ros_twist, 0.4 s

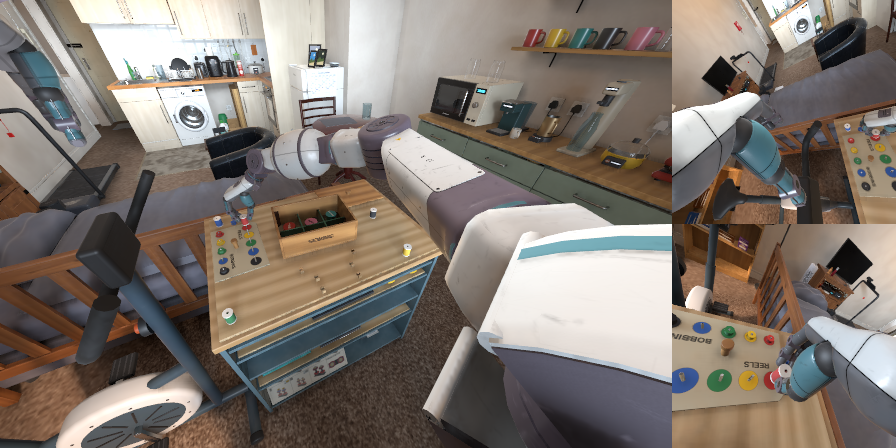R 924 -323 72, 1 0 -100, 74 68 1, 19, tips 21 39 153, 34 79 154, 9 78 155. L 832 -41 491, 0 0 -100, -100 0 0, 119, tips 22 14 152, 30 -130 154, 6 -130 154. Camera 179 -62 621, 52 -56 -64, -73 -68 0

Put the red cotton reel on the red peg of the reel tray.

right_twist: {linear: {x: -0.002, y: -0.001, z: -0.024}, angular: {x: 0.00, y: 0.00, z: 0.00}}
right_gripper: {position: 0.004}
right_thumb: {thumb_x: 0.000, thumb_y: 0.000, thumb_z: 0.000}
right_index: {index_x: 0.000, index_y: 0.000, index_z: 0.000}
right_middle: {middle_x: 0.000, middle_y: 0.000, middle_z: 0.000}
left_twist: {linear: {x: 0.000, y: 0.000, z: 0.000}, angular: {x: 0.00, y: 0.00, z: 0.00}}
left_gripper: {position: 0.119}
left_thumb: {thumb_x: 0.000, thumb_y: 0.000, thumb_z: 0.000}
left_index: {index_x: 0.000, index_y: 0.000, index_z: 0.000}
left_middle: {middle_x: 0.000, middle_y: 0.000, middle_z: 0.000}
